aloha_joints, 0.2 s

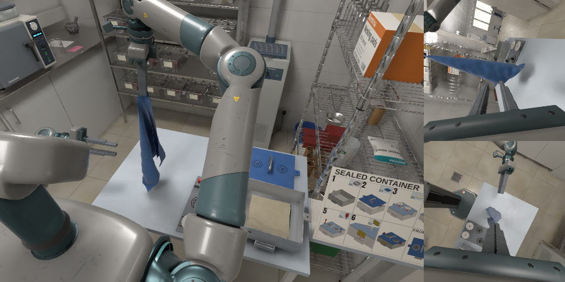R joints 122 2 -87 70 -56 97 -35, 556 111 499, -4 13 -99, 95 30 0, 2. L joints 9 61 -9 107 134 -60 40, 524 286 210, 23 -95 -20, -43 8 -90, 30. Torso joints 768. Base. Camera -52 -285 912, 71 19 -68, 27 -96 2
[0.154, 1.068, -0.163, 1.862, 2.343, -1.049, 0.696, 0.24, 2.127, 0.039, -1.523, 1.218, -0.983, 1.700, -0.608, 0.01, 0.768, 0.000, 0.000, 0.000]

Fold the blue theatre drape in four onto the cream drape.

[0.105, 1.046, -0.106, 1.917, 2.281, -1.022, 0.552, 0.24, 2.148, 0.046, -1.553, 1.238, -0.971, 1.667, -0.517, 0.02, 0.768, 0.000, 0.000, 0.000]
